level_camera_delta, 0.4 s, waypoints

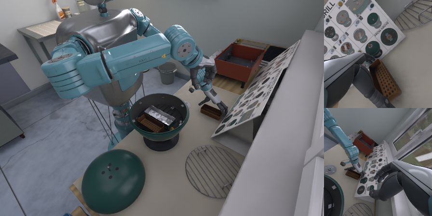R 129 350 498, 8 99 5, 83 -10 55, 33, tips 15 23 124, 23 71 125, 7 71 125. L 254 673 680, 0 100 0, -78 0 62, 96, tips 15 30 113, 22 -123 113, 4 -123 115. Base. Camera 1492, -4 68 73, 100 5 0

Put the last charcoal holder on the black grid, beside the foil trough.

R500500500500500500499t500500500i500500500m500500500 L500508500500500500500t500499501i500502501m500501501 B500500500
